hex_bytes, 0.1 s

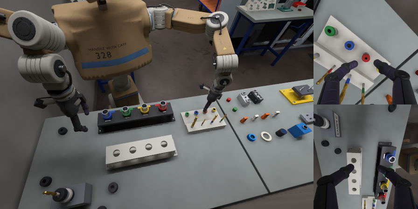R -249 447 253, 0 100 0, -21 0 98, 52, tips 0 -35 146, 0 34 146. L 309 661 471, 0 100 0, 60 0 80, 35, tips 0 26 146, 0 -26 146. Base. Camera 738, 2 81 59, 100 -2 0

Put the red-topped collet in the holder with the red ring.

8008008008008008009548008008008008008007FF8028747EB7F1800B94800800800800800800800800800
